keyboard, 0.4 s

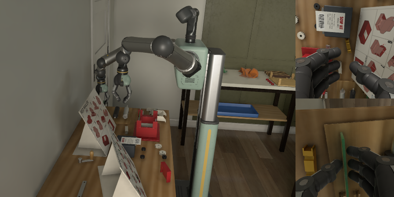R -288 842 2117, 9 100 0, 100 -9 0, 8, tips 0 -13 145, 23 12 147, 0 13 146, -23 12 147. L -111 602 1579, 1 100 1, -100 0 3, 14, tips 0 17 145, 23 -15 146, 0 -15 146, -23 -15 146. Base. Camera 909, 2 35 94, 100 -6 0

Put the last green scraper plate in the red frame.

R> x8 thumb 0 2 0 index 0 -4 0 middle 0 -4 0 ring 0 -3 0
